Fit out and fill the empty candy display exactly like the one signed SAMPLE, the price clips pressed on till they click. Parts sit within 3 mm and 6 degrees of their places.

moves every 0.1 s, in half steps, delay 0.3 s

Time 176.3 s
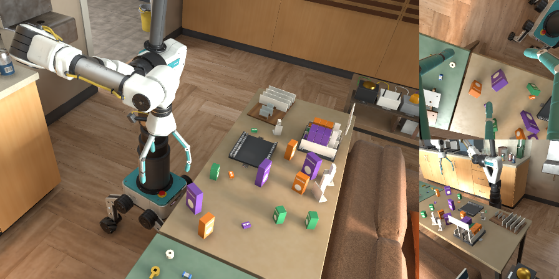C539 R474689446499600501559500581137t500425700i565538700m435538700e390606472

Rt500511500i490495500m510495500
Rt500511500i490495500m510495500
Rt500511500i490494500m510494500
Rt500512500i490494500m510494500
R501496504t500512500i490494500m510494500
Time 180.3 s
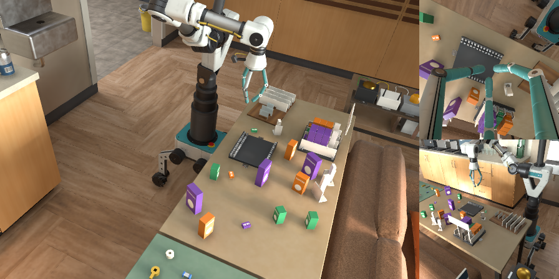C539 R556688558500600500552500586020t500484699i514508700m486508700e471606580

B501561506
B501557506
B501553505
B500548505
B500543504
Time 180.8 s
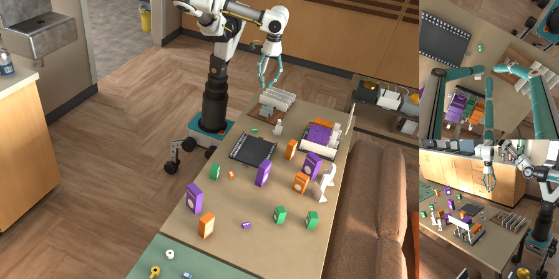C539 R576688589500600500549500587020t500484699i514508700m486508700e489607608

B500537504
B501531503
B500525503
B500519502
B500513501
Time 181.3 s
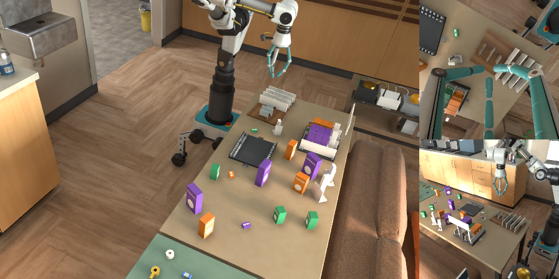C539 R587688609500600500548500588020t500484699i514508700m486508700e499607624

B500507501
hold
hold
hold
hold
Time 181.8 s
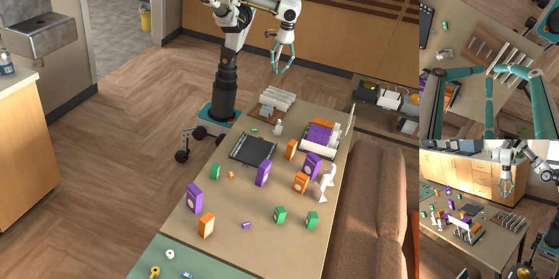C539 R592688617500600500547500588020t500484699i514508700m486508700e504607632

hold
R501498506
R501510506
R501530506
R503564505500502500500
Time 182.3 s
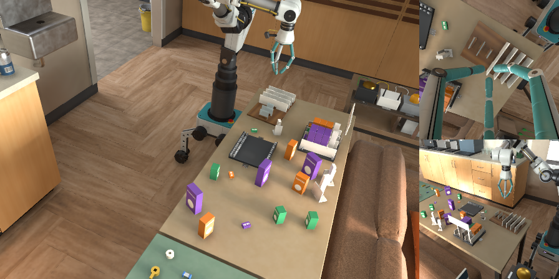C539 R592688617500600500547500588020t500484699i514508700m486508700e504607632

R503596507500504500500
R506626508500506500500
R507640510500508500500
R508644512
R505636511500506500500
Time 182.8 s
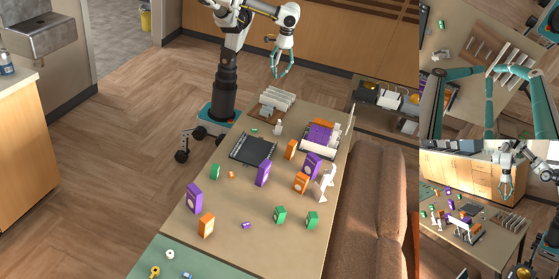C539 R593699617500600500548500587020t500484699i514508700m486508700e506609628

R504610509
R501578506
R500544504
hold
hold
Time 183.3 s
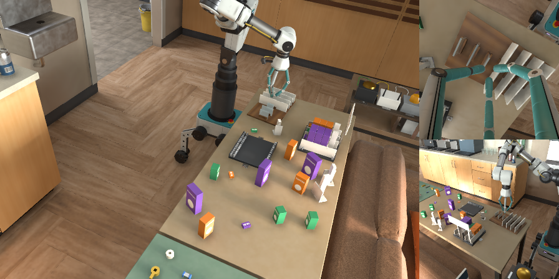C539 R594724619499600500552500585020t500484699i514508700m486508700e513616621

R499500503
hold
hold
hold
R498498496498502501500
R497502493
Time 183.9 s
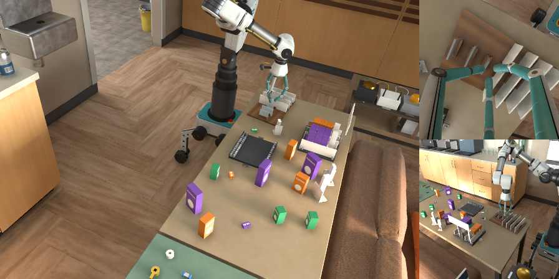C539 R594729619500600500552500585020t500484699i514508700m486508700e514617620

R496510491
R497520495
R497526499
R499528503t500502501i497498500m503498500
R499522503t500504501i495497500m505497500
Rt500505500i495497500m505497500
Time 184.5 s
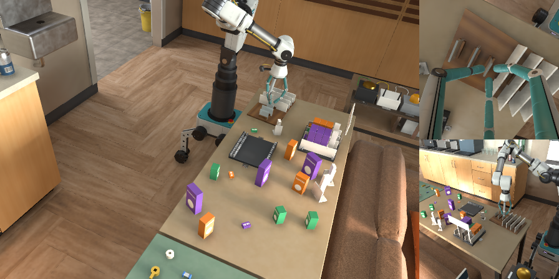C539 R594731617499600500553501585020t500484699i514508700m486508700e515618619

Rt500507500i495497500m505497500
Rt500506500i495497500m505497500
Rt500501500i495497500m505497500
Ri500499499m506496499
Rt500509497i494495497m506495497
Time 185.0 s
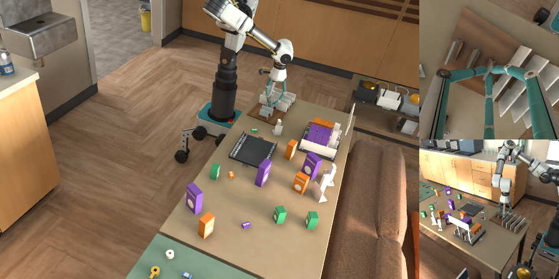C539 R594734617499600500553501585006t500491701i508505700m492505700e516619618

Rt500515494i488492494m510493494
R499496503t500518493i482489491m516490491
R500480504t500516494m517489491
R498460501499504498500m516488492
R490428485499518498500
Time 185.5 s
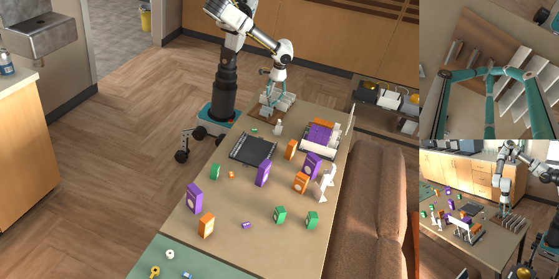C539 R594734617499600500553501585001t500492699i505504699m496504699e516619618

R475406461499534498500m515489492
R452416423500554500500
R433444392500566500500
R419472368500576500500
R414488357500580500500
